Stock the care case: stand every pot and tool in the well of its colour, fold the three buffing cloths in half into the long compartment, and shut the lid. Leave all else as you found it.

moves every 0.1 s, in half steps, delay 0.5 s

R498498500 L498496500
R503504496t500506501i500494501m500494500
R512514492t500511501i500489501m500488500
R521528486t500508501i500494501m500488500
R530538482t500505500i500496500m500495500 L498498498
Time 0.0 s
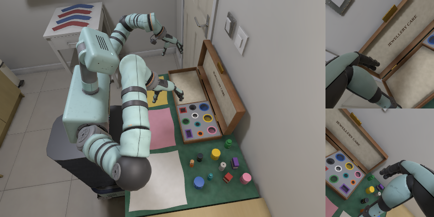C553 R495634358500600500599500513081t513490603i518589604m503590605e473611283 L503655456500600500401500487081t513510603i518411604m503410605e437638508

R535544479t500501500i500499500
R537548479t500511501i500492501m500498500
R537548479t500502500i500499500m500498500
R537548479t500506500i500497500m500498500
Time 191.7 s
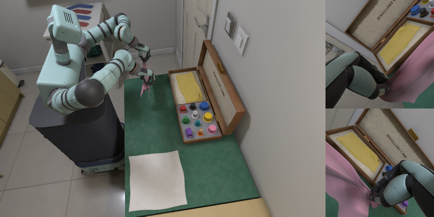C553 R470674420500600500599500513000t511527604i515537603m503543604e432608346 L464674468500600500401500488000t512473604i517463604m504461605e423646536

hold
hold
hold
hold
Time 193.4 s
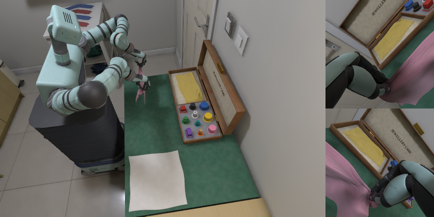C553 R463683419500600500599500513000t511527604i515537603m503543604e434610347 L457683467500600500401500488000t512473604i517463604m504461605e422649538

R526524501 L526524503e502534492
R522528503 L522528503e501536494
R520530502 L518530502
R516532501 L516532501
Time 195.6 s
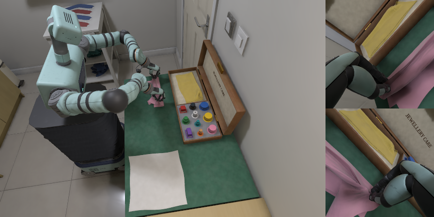C553 R481710421500600500599500513000t511527604i515537603m503543604e447628354 L475710469500600500401500488000t512473604i517463604m504461605e422675535

Ri501521500m500514500
R500498500
R502498500
hold
R498494500
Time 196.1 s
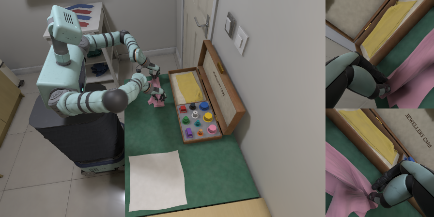C553 R481710422500600500599500513017t512524604i517551607m503555606e447628354 L475710469500600500401500488000t512473604i517463604m504461605e422675535

R498490498
R498484498
R498478500
R498476502
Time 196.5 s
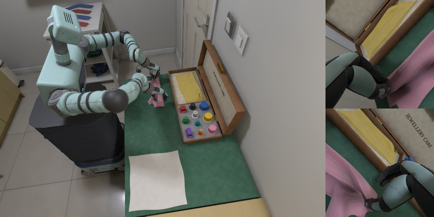C553 R482710422500600500599500513039t513513605i518566606m503565605e447628354 L475710469500600500401500488000t512473604i517463604m504461605e422675535

R498476500
R498484500
hold
hold
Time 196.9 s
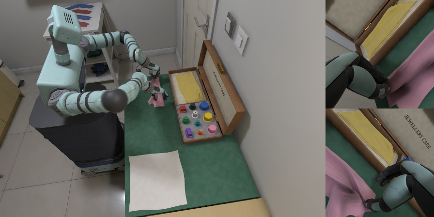C553 R482708421500600500599500513040t513513605i518566606m503566605e446627354 L475710469500600500401500488000t512473604i517463604m504461605e422675535

hold
hold
hold
hold
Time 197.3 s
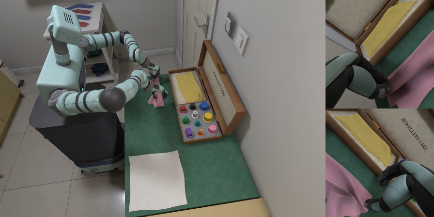C553 R482704422500600500599500513040t513513605i518566606m503566605e445625353 L475710469500600500401500488000t512473604i517463604m504461605e422675535

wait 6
R498500498500504500500t500506500i500495500m500495500
R498504498500508500500i500494500
R498508498500510500500t500506500i500494500m500495500
R499512496500512500500i500498500m500499500
R499514494500514500500t500507499i500496499m500498500
R497514495500514498500t500502500i500498500m500499500
R493512496t500506498i500494499m500497499
R489510496500502500500t500498500i500501500m500499500
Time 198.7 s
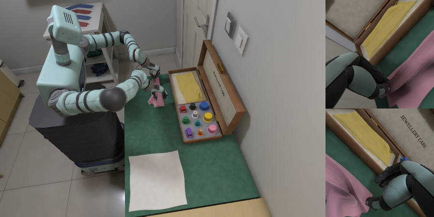C553 R482705421500600500600500509031t513518605i518561606m503561605e445625354 L475710469500600500401500488000t512473604i517463604m504461605e422675535

R487510495i500501500m500499500
R486510497
R490512498
R493514496
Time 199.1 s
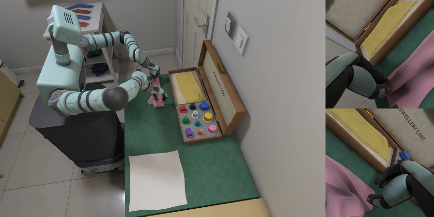C553 R482709420500600500600500499023t513522604i518558605m503559605e447627356 L475710469500600500401500488000t512473604i517463604m504461605e422675535

R495514497
R496510499
R496506499
R496504499
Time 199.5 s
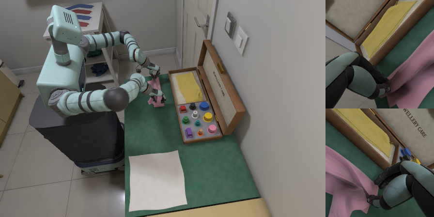C553 R480712420500600500600500499024t513521604i518558605m503558605e447628356 L475710469500600500401500488000t512473604i517463604m504461605e422675535

hold
hold
hold
hold
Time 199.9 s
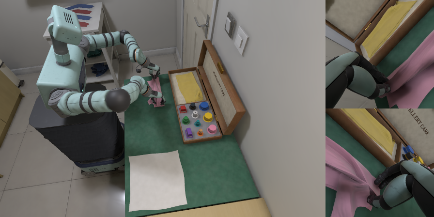C553 R479715419500600500600500499024t513521604i518558605m503558605e448630357 L475710469500600500401500488000t512473604i517463604m504461605e422675535

R496498499t500504500i500496500m500495500
R494498499
R492498498t500504500i500495500m500495500
R492498498t500504500i500495500m500495500
R492498498i500495500m500495500
R492498498t500504500i500495500m500495500
R492498498t500504500i500495500m500495500
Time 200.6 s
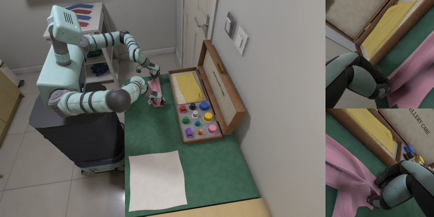C553 R479716419500600500600500499023t513521604i518557605m503557605e448631357 L475710469500600500401500488000t512473604i517463604m504461605e422675535

R492498498t500504500i500495500m500495500
R494498499t500504500i500494500m500495500
Rt500504500i500494500m500495500
Rt500504500i500494499m500495500
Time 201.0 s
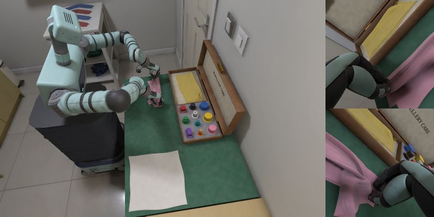C553 R477716419500600500600500499012t513526604i518551605m503551605e448631357 L475710469500600500401500488000t512473604i517463604m504461605e422675535

Rt500505500i500494498m500494500
Rt500507499
Rt501506498i499495498m500497498
Rt501511496i498492497m501496497
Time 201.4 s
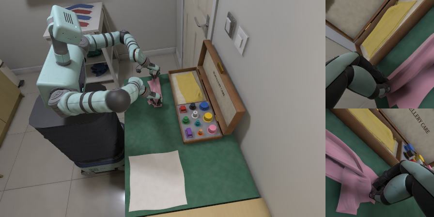C553 R476716419500600500600500499001t513531604i518545606m503544606e448631357 L475710470500600500401500488000t512473604i517463604m504461605e422675535

Rt502515495i498490496m501494497
Rt502516495m501494497
hold
R498492500 L496492499
